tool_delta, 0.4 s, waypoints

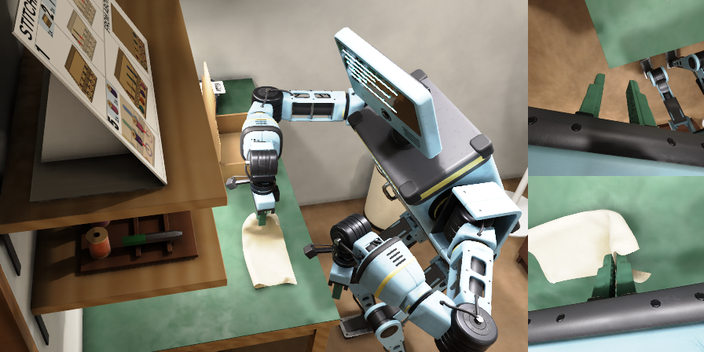R 49 1175 1074, 2 100 -5, -19 5 98, 4. L 239 1142 824, 0 100 0, 31 0 95, 30. Base. Camera 1255, 3 68 73, 100 -5 0

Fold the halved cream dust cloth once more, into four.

R497439488501501500501 L501501500500500501500 B500500500
